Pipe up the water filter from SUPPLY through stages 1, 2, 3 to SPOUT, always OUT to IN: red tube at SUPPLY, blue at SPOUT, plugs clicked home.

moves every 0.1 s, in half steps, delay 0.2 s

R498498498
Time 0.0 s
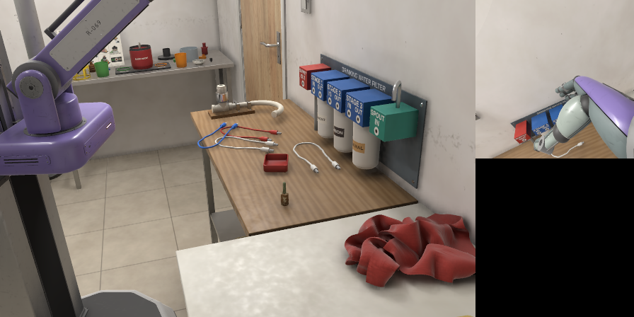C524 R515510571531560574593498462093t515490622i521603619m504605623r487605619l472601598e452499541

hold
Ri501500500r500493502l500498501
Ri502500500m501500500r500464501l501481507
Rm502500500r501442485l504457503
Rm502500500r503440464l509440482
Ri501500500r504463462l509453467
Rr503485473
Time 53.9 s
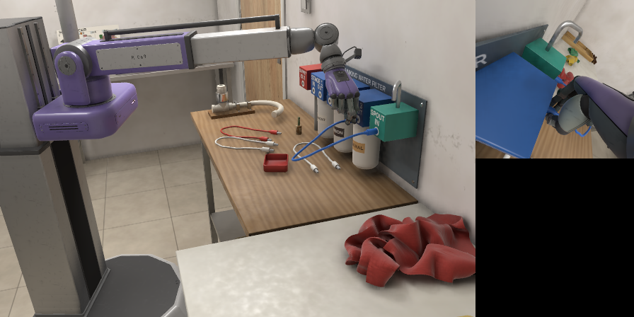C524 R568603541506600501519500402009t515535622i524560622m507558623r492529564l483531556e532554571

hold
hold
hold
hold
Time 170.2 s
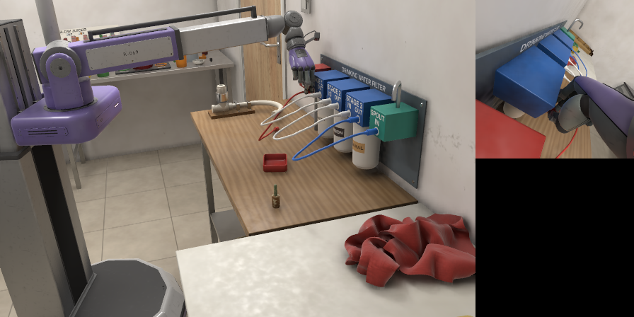C524 R551603619504600501519500402005t514540621i523561623m506560625r492529564l483531557e516554637

R492502497t505532482i497479492m499477488r499501501l501500503
Rt504528486i496482494m499480490r499500502l501500503
R494502498500500500500t502524489i496484495m499482492r500500502l501500504
Rt501518493i498487497m500485494r500500502l501500504
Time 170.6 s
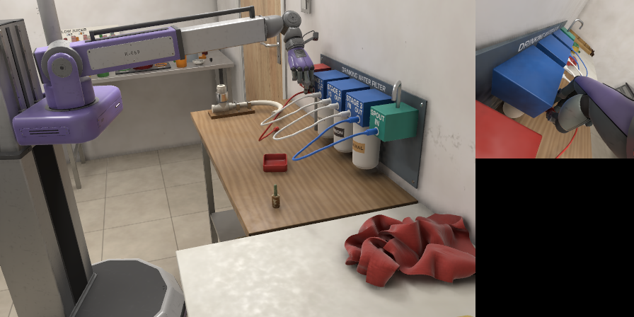C524 R550603618505600501519500402006t516539621i524561623m506559625r492529566l483531558e515553636

R498496498t500513496i499490498m501488496r500501502l501500504
Rt500510497i499493498m501491496r499501503l500501504
Rr499500503l500501504
Rl500501504
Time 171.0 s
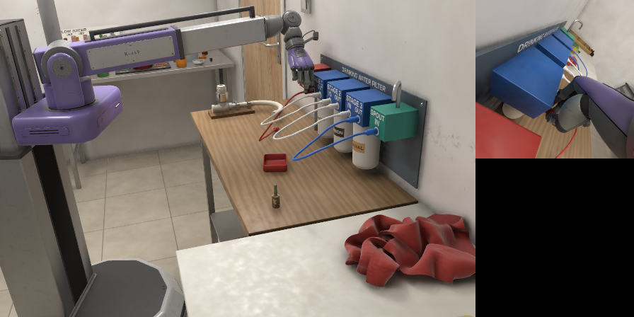C524 R550602618505600501519500402007t516536623i524559622m506558625r492530571l483531563e515553636

hold
R498498498r500500501
hold
hold
hold
R498498498
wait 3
Rl501500501
Rt500508497i499497499m499495497l500500502
Rt499499498i499504500m500504498r500501502l500501502
Rt499491499i499509501m500511499r500501503l500501502
Rt499490499i500510500m500512499l500501502
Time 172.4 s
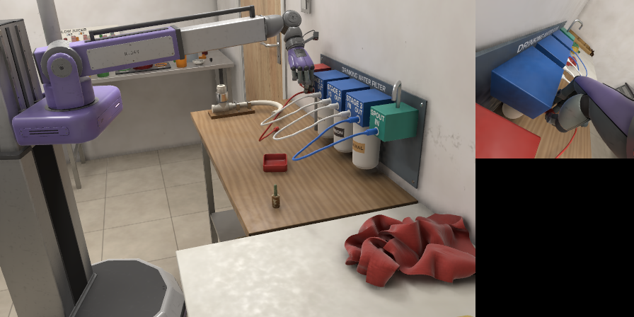C524 R550602618505600501519500402007t516536623i524559622m507557624r491530575l482531567e515553636

Rt499491500i500507500l500500502
Rt500496500l500500502
hold
hold
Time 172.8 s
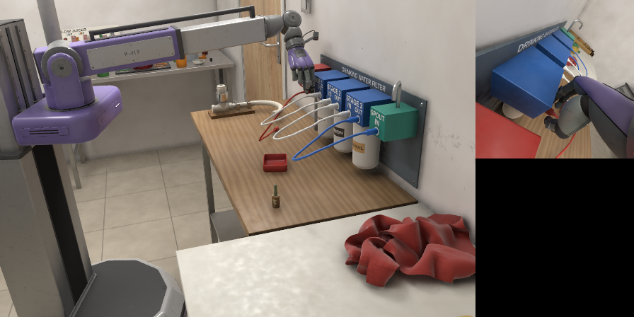C524 R550602618504600501519500402028t515526622i524569623m506569623r491531578l482532569e515553636

R490496497
R480494496
R459484489
R443472485
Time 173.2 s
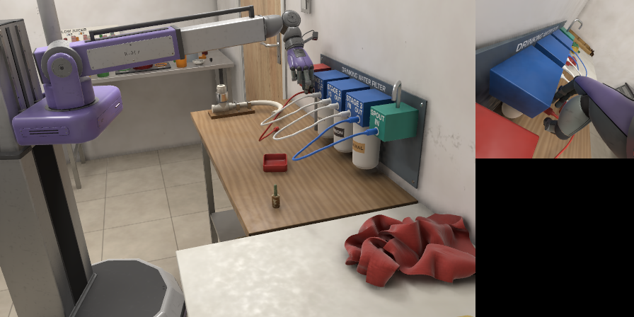C524 R549602618505600501519500402029t515525622i524570623m506570622r491531578l482532570e514553636

R438468499503492486500
R448476522504482470500
R456492532504478455500
R462506531506476445500
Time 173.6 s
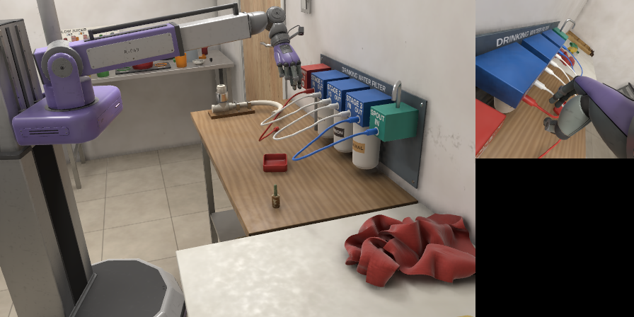C524 R537597619515599503525499403029t515525622i524570623m506570622r491531578l482532570e496550634

R466522527503476444500
R466536529500474446500
R467554537491468461500
R467572543480462482500
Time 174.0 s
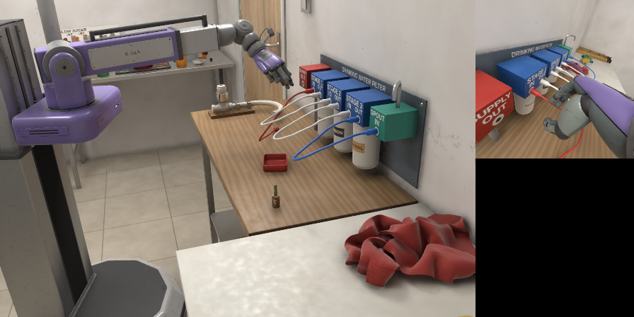C524 R532599625547588509538489408029t515525622i524570623m506570622r491531578l482532570e475558634

R473578542474464504500
R479576538472468520500
R487564533471472536500
R492552527472476546500
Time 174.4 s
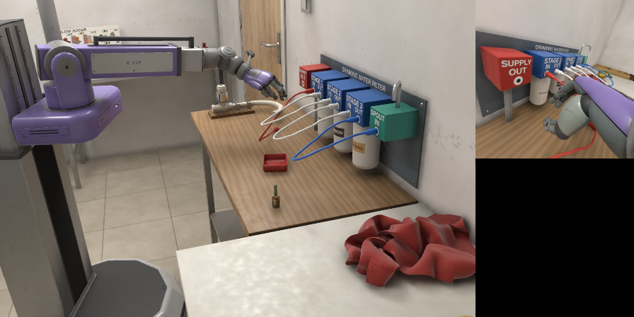C524 R526616635549587508561472426029t515525622i524570623m506570622r491531578l482532570e460578637

R494546525472480552500
R494542525474482554500
R494540525478482550500
R494538523481482544500
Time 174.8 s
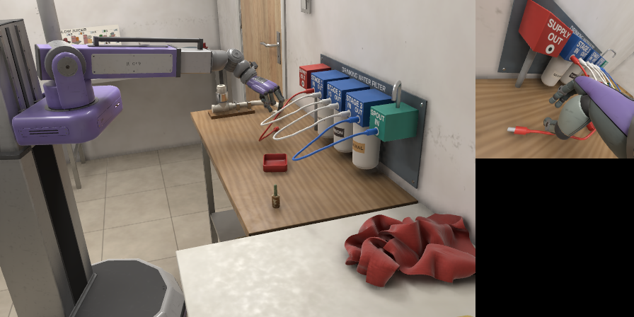C524 R523628640514599494580485442029t515525622i524570623m506570622r491531578l482532570e470579644

R493530517486486531500
R493522513493490517500
R495512506496494506500
hold
